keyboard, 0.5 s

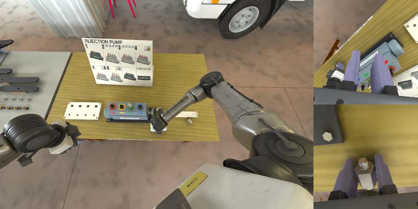R 11 767 137, 0 100 0, 100 0 6, 29. L -318 467 43, 0 100 0, -56 0 83, 20. Base. Camera 787, 0 93 38, 100 0 0

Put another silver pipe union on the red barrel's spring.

R> a17 r86 w9 i18 j1 x29
